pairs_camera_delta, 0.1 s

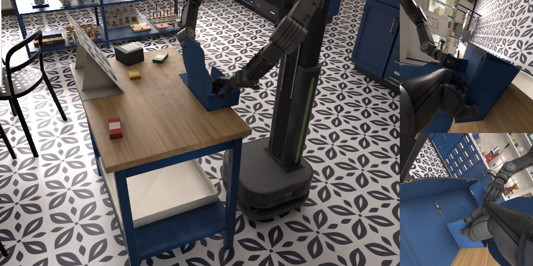R -15 -268 1768, -12 90 42, 64 40 -66, 0, tips 13 36 104, 17 46 106, 4 44 105, -11 41 103, -24 42 92. L 84 -162 1604, -51 73 46, 36 66 -66, 38, tips 13 -15 104, 17 -67 105, 4 -65 105, -10 -63 102, -23 -64 91. Base. Camera 1651, 0 -81 -59

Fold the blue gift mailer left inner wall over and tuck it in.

R: position x=+0 y=+1 z=+1 rotation rx=+0.0 ry=+0.1 rz=+0.1 grip=+1 thumb thumb_x=-2 thumb_y=+32 thumb_z=-20 index index_x=-2 index_y=-26 index_z=-15 middle middle_x=+0 middle_y=-7 middle_z=-4 ring ring_x=+2 ring_y=-9 ring_z=-5 little little_x=+0 little_y=+1 little_z=+0 | L: position x=+0 y=+3 z=+1 rotation rx=-0.6 ry=-0.2 rz=+0.7 grip=-17 thumb thumb_x=+0 thumb_y=-4 thumb_z=+0 index index_x=+0 index_y=+5 index_z=+0 middle middle_x=+0 middle_y=+2 middle_z=+0 ring ring_x=+0 ring_y=+3 ring_z=+0 little little_x=+0 little_y=+2 little_z=+0 | base forward=+0 left=+0 turn_left=+0.0
